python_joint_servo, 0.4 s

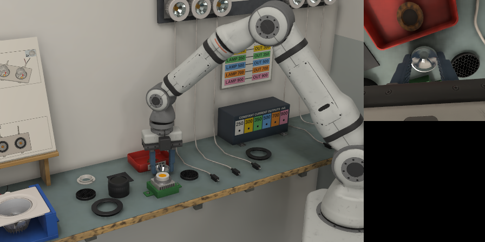R joints 6 31 103 0 46 -127, 589 -58 24, 0 0 -100, -86 -51 0, 43. Torso joints 432. Camera 183 1211 724, 24 -89 -38, -96 -27 0
arm.servo_j([0.109, 0.542, 1.793, 0.000, 0.807, -2.212])
arm.gripper.move(0.043)
torso.move(0.432)

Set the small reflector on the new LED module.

arm.servo_j([0.107, 0.488, 1.765, 0.000, 0.888, -2.210])
arm.gripper.move(0.033)
